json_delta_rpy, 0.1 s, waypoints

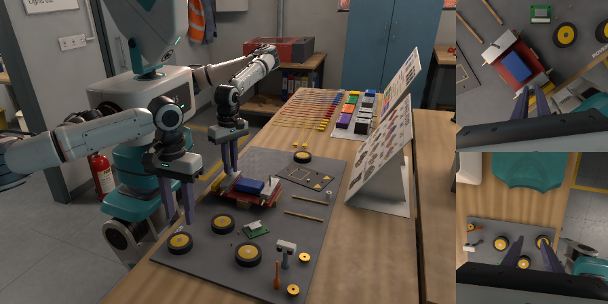R 340 -295 177, 0 0 -100, -100 0 0, 45. L 304 57 104, 0 0 -100, -51 -86 0, 16. Base. Camera 732 -789 658, -41 79 -46, 90 43 -5

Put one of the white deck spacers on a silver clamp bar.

{"right": {"position": {"x": 0.4, "y": 0.6, "z": 0.0}, "rotation": {"roll": 0.3, "pitch": 0.1, "yaw": -0.1}}, "left": {"position": {"x": 0.0, "y": 0.0, "z": -12.0}, "rotation": {"roll": -0.1, "pitch": -0.1, "yaw": 0.1}, "grip": 0.00}, "base": {"forward": -0.1, "left": 0.0, "turn_left": 0.0}}
